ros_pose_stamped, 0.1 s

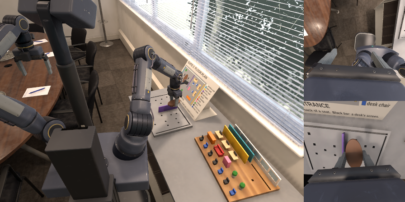R 459 -443 124, 0 -1 -100, -91 -42 0, 48. L 277 270 513, 0 0 -100, 0 -100 0, 110. Base. Camera -568 -225 958, 79 -5 -62, -8 -100 -2
right_pose: {position: {x: 0.4588, y: -0.4431, z: 0.1243}, orientation: {x: 0.842, y: -0.539, z: 0.001, w: 0.003}}
right_gripper: {position: 0.0484}
left_pose: {position: {x: 0.2772, y: 0.2705, z: 0.5133}, orientation: {x: -1.000, y: 0.000, z: 0.001, w: 0.001}}
left_gripper: {position: 0.1100}
base: {forward: 0.0000, left: 0.0000, turn_left: 0.000}

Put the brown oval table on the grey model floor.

right_pose: {position: {x: 0.5124, y: -0.4124, z: 0.1225}, orientation: {x: 0.808, y: -0.589, z: 0.000, w: 0.004}}
right_gripper: {position: 0.0385}
left_pose: {position: {x: 0.2774, y: 0.2704, z: 0.5133}, orientation: {x: -1.000, y: 0.000, z: 0.000, w: 0.000}}
